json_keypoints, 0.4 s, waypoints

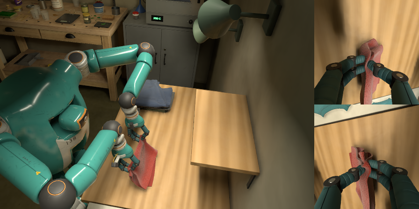R 393 -7 909, 25 3 -97, -96 -13 -25, 3, tips 0 -11 143, 12 10 144, -12 8 144. L 368 161 911, 23 3 -97, 96 14 24, 1, tips 0 9 143, 12 -10 145, -12 -9 144. Base. Camera 682 -506 1783, -25 71 -66, 93 35 3
{"right": {"points": [363.4, -11.0, 1024.9, 403.9, -6.0, 911.5, 382.2, -8.9, 905.9], "thumb": [0.0, -10.8, 142.7], "index": [11.5, 9.8, 144.2], "middle": [-11.5, 8.1, 143.9]}, "left": {"points": [339.9, 157.0, 1027.5, 378.3, 162.0, 913.4, 357.7, 159.1, 908.4], "thumb": [0.0, 9.2, 143.1], "index": [11.5, -9.7, 144.7], "middle": [-11.5, -9.0, 144.4]}, "base": [0.0, 0.0, 0.000]}

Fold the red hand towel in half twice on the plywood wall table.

{"right": {"points": [358.1, -12.2, 1021.3, 397.6, -7.1, 907.7, 378.4, -9.6, 902.6], "thumb": [0.0, 11.9, 129.6], "index": [11.5, -7.4, 136.2], "middle": [-11.5, -7.4, 136.4]}, "left": {"points": [335.3, 156.1, 1023.4, 373.3, 161.5, 909.2, 354.1, 158.7, 904.4], "thumb": [0.0, -13.9, 129.6], "index": [11.5, 7.5, 135.9], "middle": [-11.5, 9.6, 135.5]}, "base": [-0.2, 0.0, 0.000]}
